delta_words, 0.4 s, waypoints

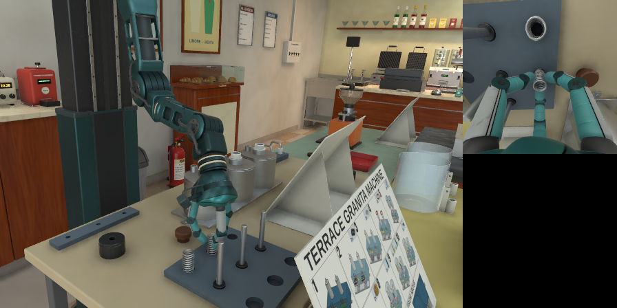R -22 396 649, 0 100 0, -38 1 92, 22, tips 0 -19 153, 16 9 154, -17 10 153. Base. Camera 1246, 1 29 96, 100 -5 0

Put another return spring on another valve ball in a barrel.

R up 1 close 18t500512494i485491491m515492492 B500500500
